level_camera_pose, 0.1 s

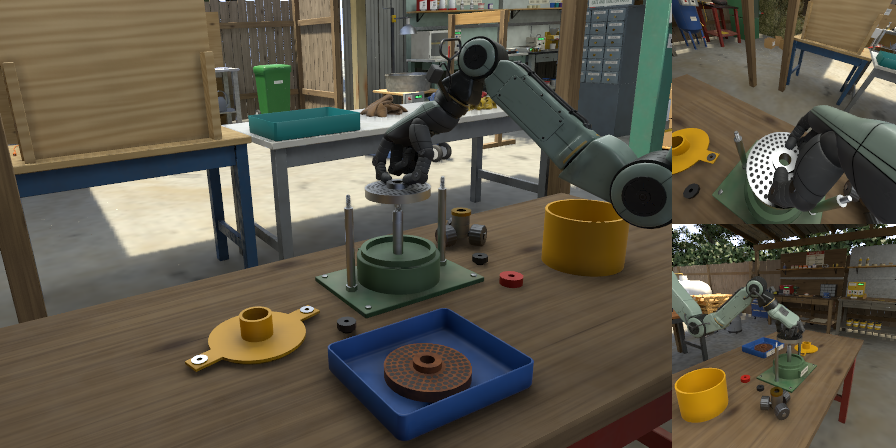R 102 265 997, -25 91 -34, -62 13 78, 19, tips 22 31 130, 23 83 131, 8 54 76, -13 52 67. Camera 459, -1 32 95, 100 4 0
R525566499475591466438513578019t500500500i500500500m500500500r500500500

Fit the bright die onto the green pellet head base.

R526566499475591466438512578004t503522488i504478489
